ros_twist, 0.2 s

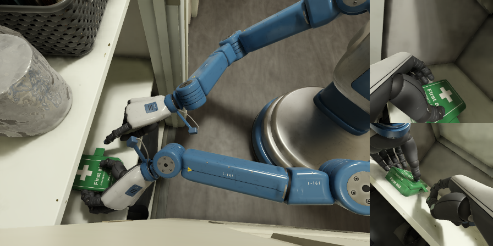R 806 -469 26, 49 -21 -84, 78 -32 54, 0, tips 46 111 134, 41 156 172, 8 57 91, -14 54 84, -31 53 77. L 977 -394 65, 39 -74 -54, -87 -48 3, 79, tips 22 -17 177, 30 -116 178, 6 -117 178, -18 -118 173, -39 -121 155. Camera 822 -123 745, -25 -33 -91, -77 63 -1

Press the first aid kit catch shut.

right_twist: {linear: {x: 0.046, y: -0.007, z: 0.002}, angular: {x: 0.00, y: 0.00, z: 0.00}}
right_gripper: {position: 0.000}
right_thumb: {thumb_x: 0.000, thumb_y: 0.000, thumb_z: 0.000}
right_index: {index_x: 0.000, index_y: 0.000, index_z: 0.000}
right_middle: {middle_x: 0.000, middle_y: 0.000, middle_z: 0.000}
right_ring: {ring_x: 0.000, ring_y: 0.000, ring_z: 0.000}
right_little: {little_x: 0.000, little_y: 0.000, little_z: 0.000}
left_twist: {linear: {x: -0.003, y: 0.002, z: -0.013}, angular: {x: 0.02, y: 0.04, z: 0.02}}
left_gripper: {position: 0.079}
left_thumb: {thumb_x: -0.003, thumb_y: 0.005, thumb_z: 0.000}
left_index: {index_x: 0.000, index_y: 0.000, index_z: 0.000}
left_middle: {middle_x: 0.000, middle_y: 0.000, middle_z: 0.000}
left_ring: {ring_x: 0.000, ring_y: 0.000, ring_z: 0.000}
left_little: {little_x: 0.000, little_y: 0.000, little_z: 0.000}
